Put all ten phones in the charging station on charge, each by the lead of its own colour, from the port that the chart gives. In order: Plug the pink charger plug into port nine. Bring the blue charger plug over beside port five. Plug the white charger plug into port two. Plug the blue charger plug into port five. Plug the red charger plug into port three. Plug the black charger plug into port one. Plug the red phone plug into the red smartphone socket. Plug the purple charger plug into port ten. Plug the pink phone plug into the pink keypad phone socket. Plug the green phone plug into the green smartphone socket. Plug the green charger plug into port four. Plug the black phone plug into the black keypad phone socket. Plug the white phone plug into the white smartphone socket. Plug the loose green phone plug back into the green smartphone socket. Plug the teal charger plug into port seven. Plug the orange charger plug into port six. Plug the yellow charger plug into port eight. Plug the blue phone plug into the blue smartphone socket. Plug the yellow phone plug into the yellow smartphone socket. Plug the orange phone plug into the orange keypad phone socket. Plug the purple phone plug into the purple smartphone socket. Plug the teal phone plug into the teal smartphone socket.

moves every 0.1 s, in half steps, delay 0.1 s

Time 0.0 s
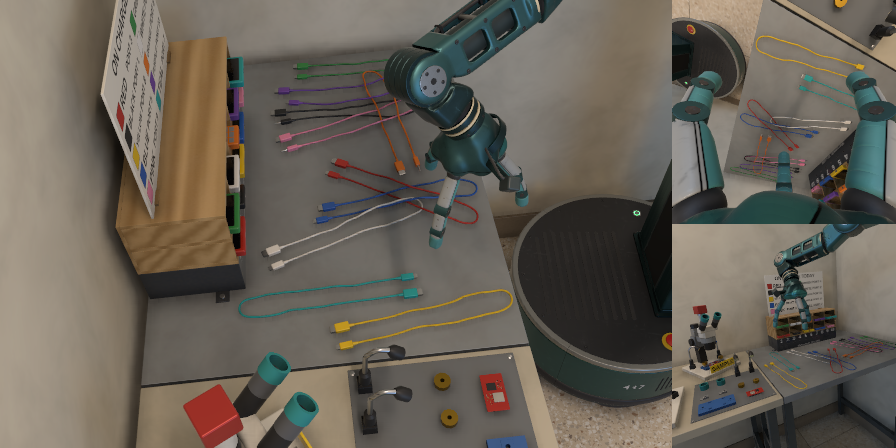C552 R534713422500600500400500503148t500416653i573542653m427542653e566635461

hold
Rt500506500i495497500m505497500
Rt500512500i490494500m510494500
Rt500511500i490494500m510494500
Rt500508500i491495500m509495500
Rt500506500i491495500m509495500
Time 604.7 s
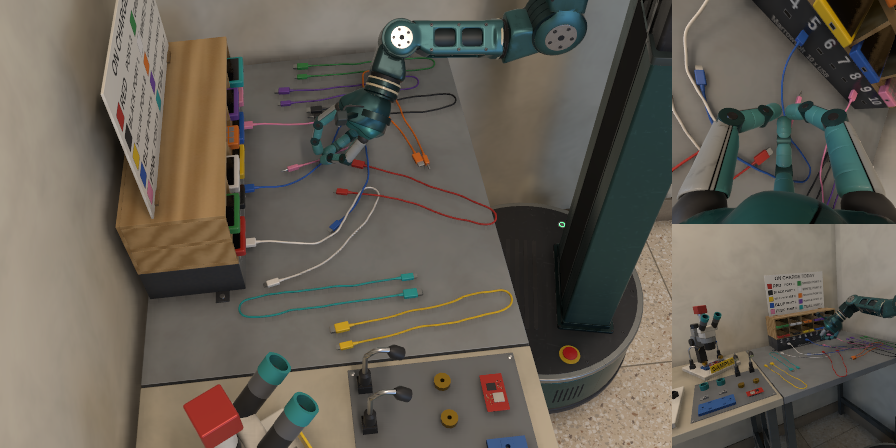C552 R483750485441580492476492597003t500489650i509505649m493504649e577703510

R553502527507510438500t500497502i504502503m495503503
R551504527511510441500
R547512524511508453500
R538518519509504467500
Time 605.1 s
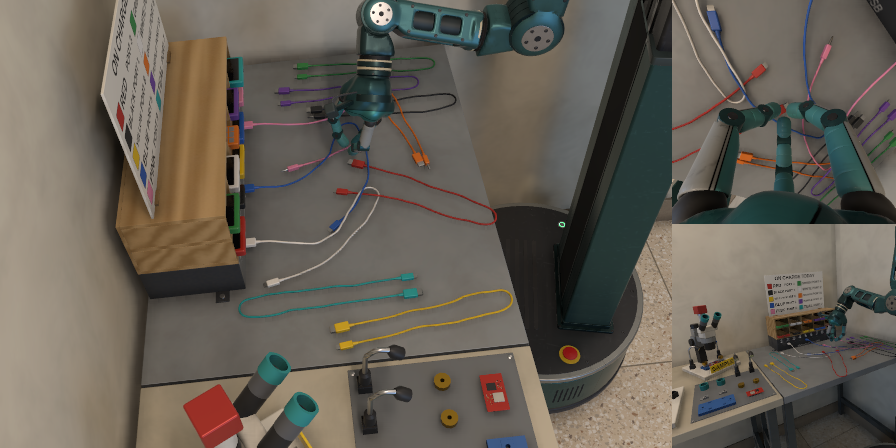C552 R495751491480598500481496598011t500486652i512507652m488507652e569703510

R524514511504502480500
hold
hold
hold
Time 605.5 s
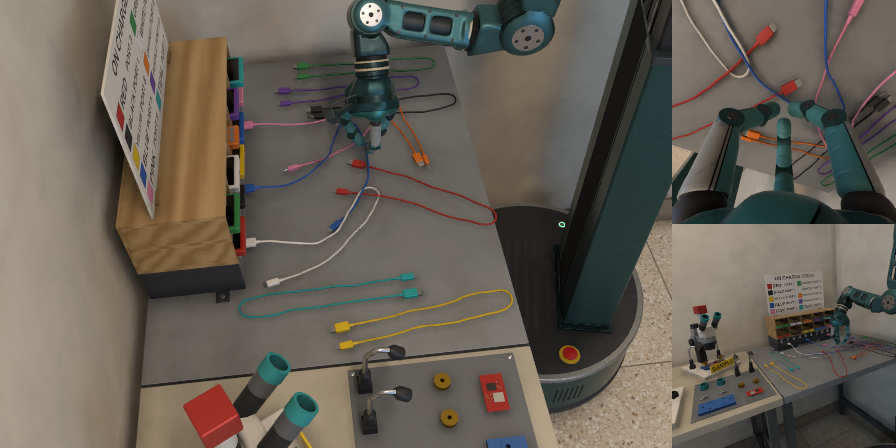C552 R500754493491600503482496598012t500486652i512507653m487507653e567703510

Rt500498500i505503500
hold
Rt500499500i505503499
Ri505503499
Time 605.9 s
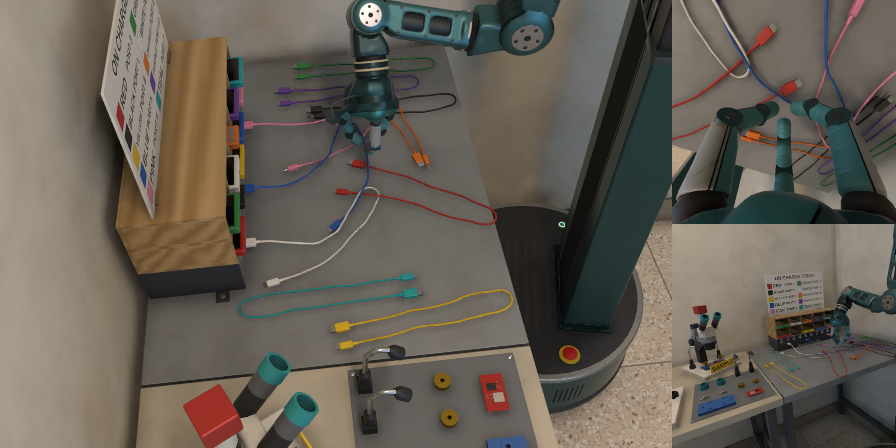C552 R500754493491600503482496598017t500484652i517510652m487507653e567703510

Ri505503500
Ri506504501
Ri507504501
hold
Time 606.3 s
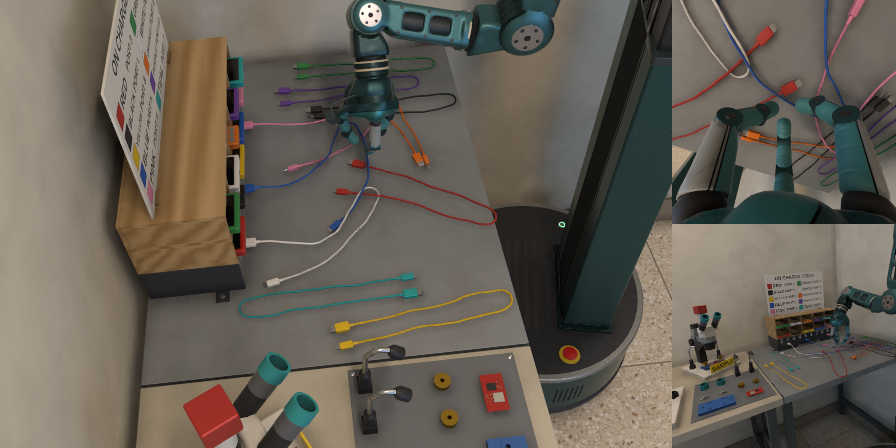C552 R500754493491600503482496598022t500484653i524514653m487507653e567703510

hold
hold
Rt500494500m495503500
hold
Rm495503500
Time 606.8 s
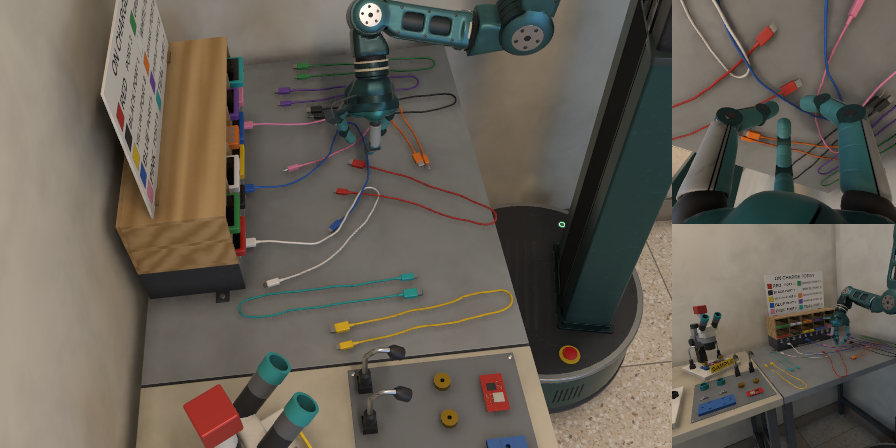C552 R500754493491600503482496598030t500480653i527515653m484509653e567703510

hold
hold
hold
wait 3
R487516503504500509500
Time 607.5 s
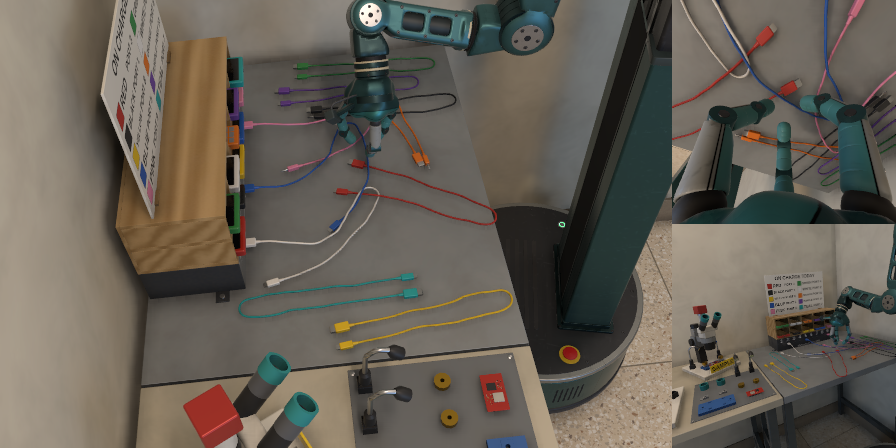C552 R500754493491600503482496598033t500478653i527515653m482511653e567703510

R474534503507502521500
R470540504508502523500
R470538504506502523500
R481534501504500516500
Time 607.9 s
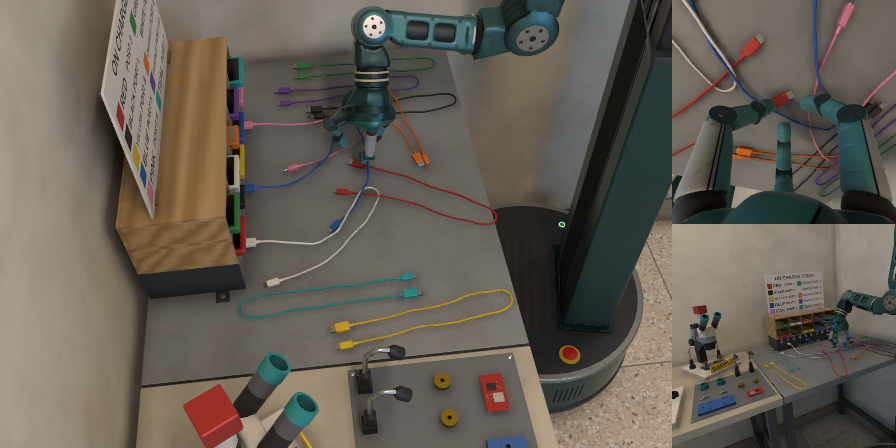C552 R494760494479597507484489598033t500478653i527515653m482511653e570703510

R496528499
R507516498
R511506497
R514500496
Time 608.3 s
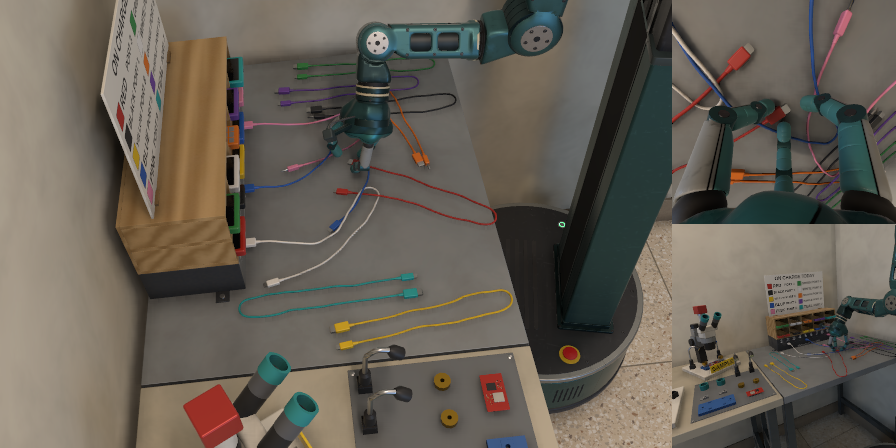C552 R493765494474596509484487598033t500478653i527515653m482511653e572703510

R514500494
R514500494
R514500494
R514500496
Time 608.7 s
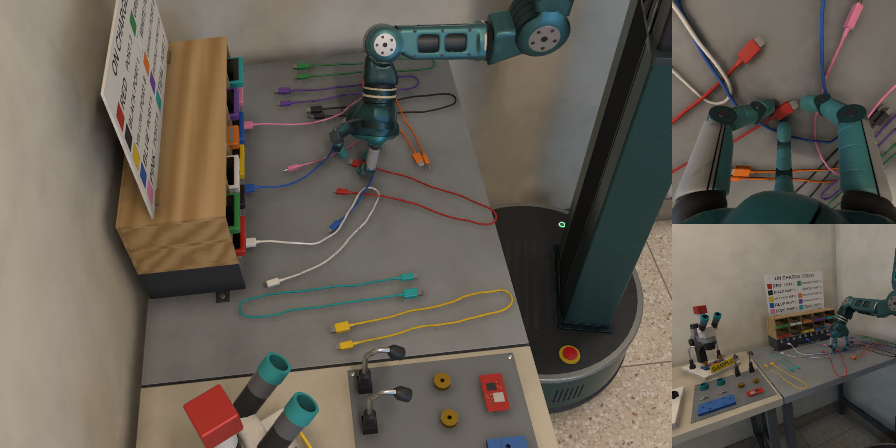C552 R496765493474596508484487598033t500478653i527515653m482511653e575703510

R514500496499500498500
R507502498497500489500
R500502500493500479500
R493502502491500473500
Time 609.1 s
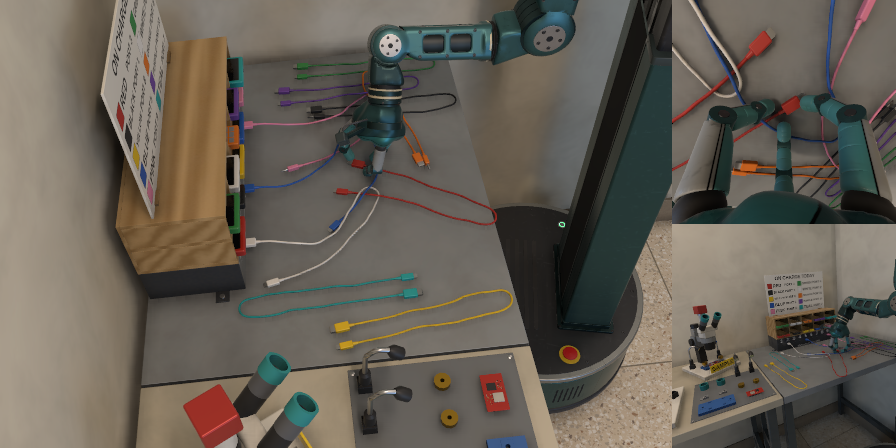C552 R499766492479598507484490598032t500478652i527515653m482511653e572703509

R493504502491500473500
R496504501494500484500
R502506501
Ri502501500
